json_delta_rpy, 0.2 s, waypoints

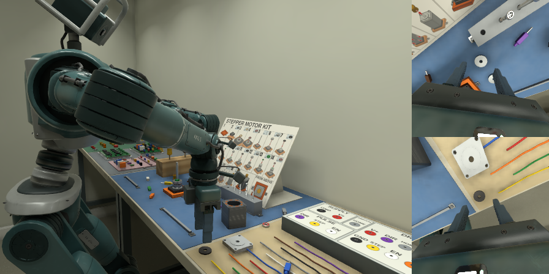R 325 -312 56, -1 -1 -100, 0 -100 1, 56. L 442 13 67, 0 0 -100, -49 -87 0, 60. Base. Camera 143 -908 386, 30 94 -16, 95 -30 1

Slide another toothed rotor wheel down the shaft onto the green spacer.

{"right": {"position": {"x": -0.1, "y": -0.1, "z": 0.0}}, "left": {"position": {"x": -0.2, "y": 0.2, "z": -6.4}, "rotation": {"roll": -0.1, "pitch": -0.3, "yaw": -0.2}}, "base": {"forward": 0.0, "left": -0.2, "turn_left": 0.0}}
